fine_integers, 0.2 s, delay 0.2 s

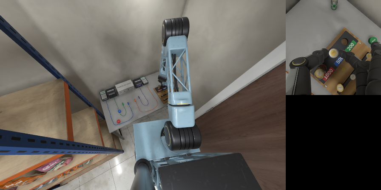R 710 -173 900, 40 -30 -86, -56 -83 3, 24, tips 0 -25 175, 30 105 172, 0 22 177, -30 105 172. Base. Camera 8 194 1826, 52 -8 -85, -14 -99 0
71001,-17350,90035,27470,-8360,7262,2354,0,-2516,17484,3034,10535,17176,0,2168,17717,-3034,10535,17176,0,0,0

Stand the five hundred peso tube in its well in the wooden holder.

70010,-17492,88709,27198,-8759,7208,862,0,-862,16904,3034,10354,17298,0,-439,16616,-3034,10355,17297,6,0,3
